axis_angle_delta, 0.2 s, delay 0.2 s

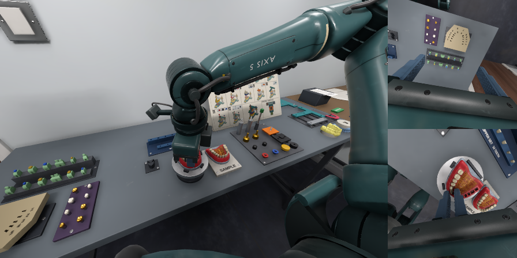R 328 -120 83, 12 -7 -99, 84 -53 14, 10. L 380 268 257, 0 0 -100, 0 100 0, 110. Base. Head -23 35. Camera 110 -34 346, 75 -32 -57, -39 -92 0

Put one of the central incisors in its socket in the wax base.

right position: 3.4 0.0 2.3; rotation: -0.02 -0.03 1.00 6.6; gripper: 1.0
